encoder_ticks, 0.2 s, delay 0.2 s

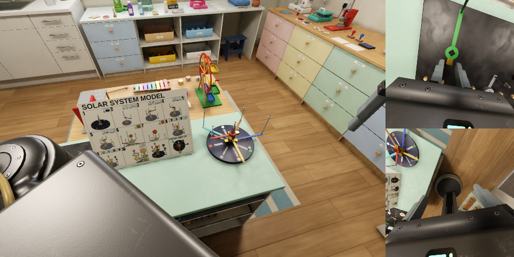R joints 156 9 -134 109 -41 53 -172, 441 -120 471, 0 0 -100, 0 -100 0, 110. L joints 97 120 -137 48 -44 24 -96, -81 860 43, 10 14 -98, 79 -61 0, 27. Torso joints 748. Base. Head 36 48. Camera 114 46 682, 54 39 -74, 59 -81 0
3823,2155,527,3290,1583,2646,86,110,3150,3413,486,2599,1550,2324,957,27,748,0,0,2048,2458,2595

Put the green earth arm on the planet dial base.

3821,2156,527,3293,1584,2643,87,110,3232,3410,442,2544,1529,2314,914,27,749,0,0,2048,2458,2595
